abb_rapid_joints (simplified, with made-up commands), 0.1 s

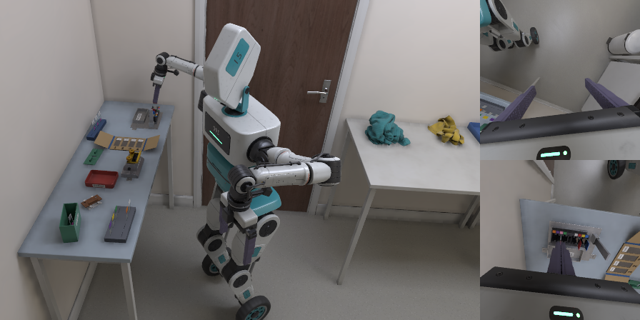R joints 102 126 -91 73 84 -85 -20, 96 -785 107, 17 -12 -98, 54 84 -1, 0. L joints 5 118 7 95 119 -99 8, 351 489 313, 0 0 -100, 0 100 0, 128. Torso joints 381. Base. Camera 837 1172 1262, -46 -66 -60, -85 52 7
T_ROB_R: MoveAbsJ [102.1,125.8,-90.9,73.3,84.3,-85.0,-20.2], v10, fine, tool0;
T_ROB_R: g_MoveTo 0.0;
T_ROB_L: MoveAbsJ [5.1,118.1,7.4,95.2,119.4,-99.1,8.2], v10, fine, tool0;
T_ROB_L: g_MoveTo 128.0;
Set_torso [380.5];
Set_base [0.0,0.0,0.0];

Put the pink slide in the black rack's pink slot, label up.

T_ROB_R: MoveAbsJ [103.3,126.2,-94.2,73.2,84.3,-82.5,-20.4], v150, fine, tool0;
